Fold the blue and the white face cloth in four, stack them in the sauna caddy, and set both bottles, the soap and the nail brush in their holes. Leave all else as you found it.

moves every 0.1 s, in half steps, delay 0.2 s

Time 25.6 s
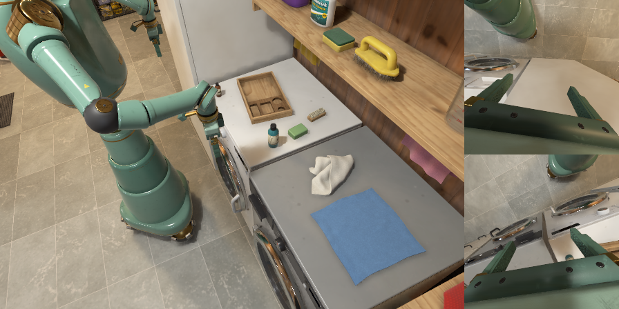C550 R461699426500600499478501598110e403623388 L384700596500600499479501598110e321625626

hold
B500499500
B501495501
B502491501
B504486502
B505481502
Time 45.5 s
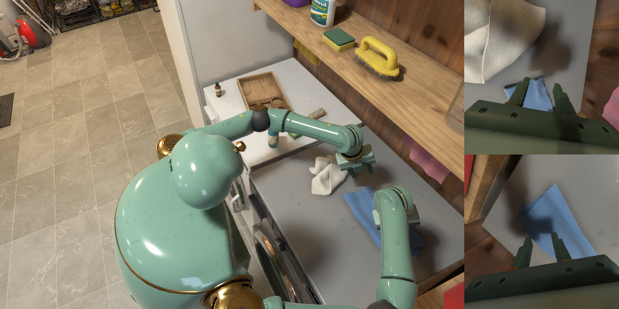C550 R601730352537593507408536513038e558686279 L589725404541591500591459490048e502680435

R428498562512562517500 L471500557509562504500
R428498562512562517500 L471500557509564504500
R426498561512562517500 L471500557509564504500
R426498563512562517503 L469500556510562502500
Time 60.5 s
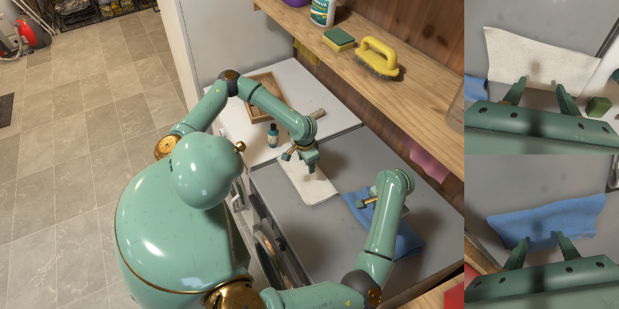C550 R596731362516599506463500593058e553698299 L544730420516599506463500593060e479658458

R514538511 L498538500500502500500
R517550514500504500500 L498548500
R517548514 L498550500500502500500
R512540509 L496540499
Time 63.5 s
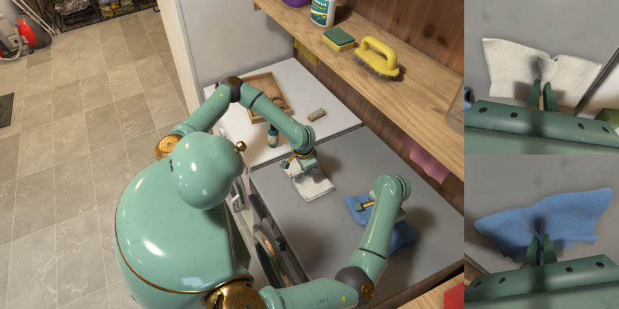C550 R598740365517598506465500594008e551701302 L544739420516599506465500594009e480664458

R467412482500492502500 L489414502500506500500
R455418473498482500500 L465424500500516500500
R439422461498472500500e525446438 L436438502500528502500
R425428452500460502500e524442421 L409448502500540502500
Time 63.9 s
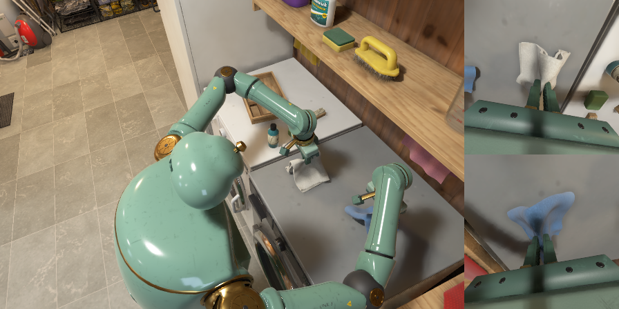C550 R592723362517598507462500593008e554695298 L543722420517598505468501595009e476654458

R414430443499452504500e520434414 L395454503500544500500
R410432438497448503500 L389460501500546500500
R410430438497446503500e505432423 L393462502500546502500
R408432438497446503500e499432426 L409468502499538504500
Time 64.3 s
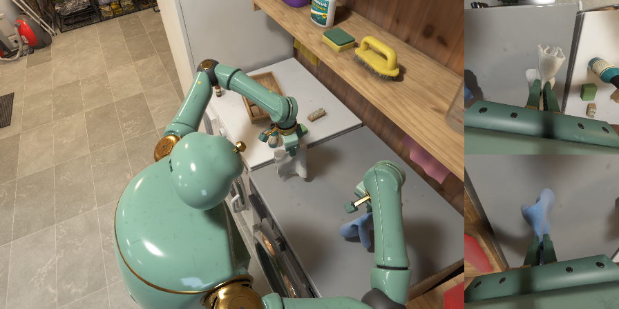C550 R578708353516598511440500580008e559684283 L527710420518598501492501600008e460651465

R410432438498446502500e493428433 L434476501502528502500
R411432439498446502500e488430436 L463486500502518502500
R415434441499448504500e483432441 L486496499
R427446450499458504500
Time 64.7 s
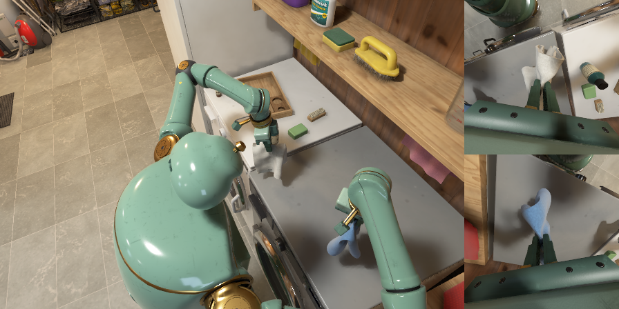C550 R559694341511598515415501553008e559670268 L508704421517598496518501598008e443653469

R445460461498468502500
R468478478498480502500
R487490493
hold
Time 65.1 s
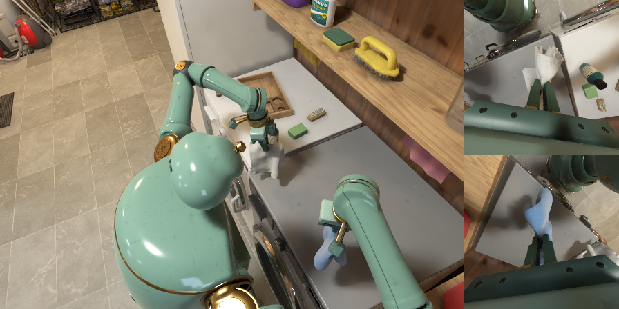C550 R545683331505598517403501525008e556660258 L506703421516599496522500598008e441653469

hold
hold
hold
B500503502
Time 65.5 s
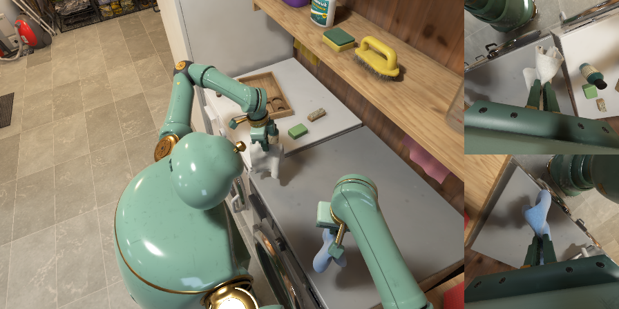C550 R543682330504599517402500522008e555659258 L507703421516599496522501598008e441653469

B502512507
B503525514
B504537521
R496498507 B505546526
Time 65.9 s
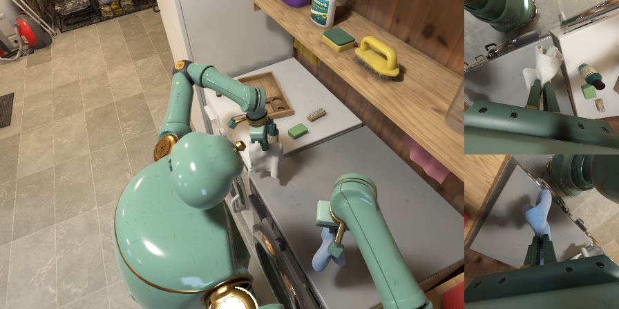C550 R543682332504598517402500521008e555659260 L505703422516599496521500598008e440653471

B506553530
B506557533
B506559534
B506558533
